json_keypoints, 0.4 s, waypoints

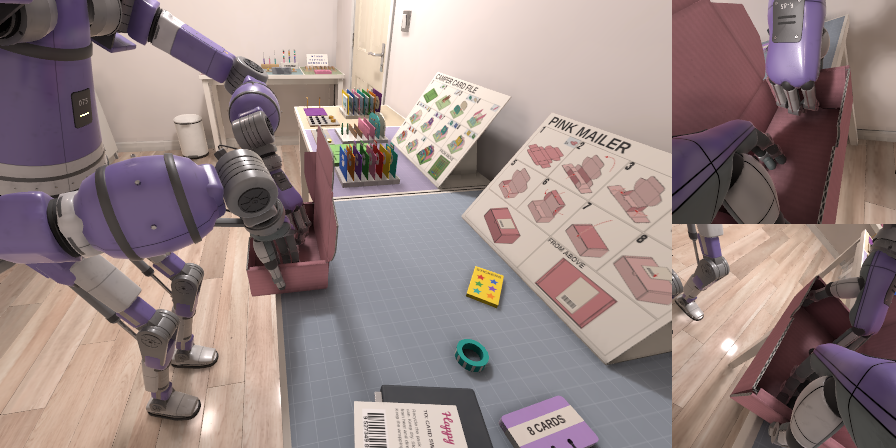R 470 -235 810, 24 -27 -93, -8 95 -29, 18, tips 15 32 123, 21 65 125, 4 66 124, -12 64 121. L 437 -86 804, -15 -2 -99, -81 57 12, 78, tips 15 -1 124, 21 -93 125, 5 -95 125, -13 -94 122. Base. Camera 566 -644 1214, 0 83 -56, 100 2 3
{"right": {"points": [441.8, -202.4, 922.0, 472.0, -252.8, 815.6, 469.0, -216.5, 804.4], "thumb": [15.4, 32.3, 123.1], "index": [20.9, 64.8, 124.8], "middle": [4.3, 66.0, 124.5], "ring": [-12.4, 64.2, 120.9]}, "left": {"points": [455.6, -83.8, 922.4, 397.2, -57.5, 809.6, 477.2, -113.7, 798.0], "thumb": [14.9, -0.5, 124.1], "index": [21.1, -93.1, 125.2], "middle": [4.6, -94.8, 124.8], "ring": [-12.7, -93.7, 121.7]}, "base": [0.0, 0.0, 0.000]}

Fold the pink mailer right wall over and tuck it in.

{"right": {"points": [443.2, -202.1, 921.1, 472.4, -244.0, 812.1, 470.9, -225.0, 806.2], "thumb": [17.1, 55.8, 115.0], "index": [20.0, 49.6, 119.8], "middle": [4.0, 55.4, 122.1], "ring": [-12.4, 60.7, 120.0]}, "left": {"points": [457.3, -83.8, 906.2, 390.6, -52.8, 797.8, 474.8, -112.6, 779.6], "thumb": [15.0, -0.4, 124.1], "index": [21.1, -93.0, 125.3], "middle": [4.5, -106.8, 126.9], "ring": [-13.1, -94.0, 121.5]}, "base": [0.0, -0.1, 0.000]}
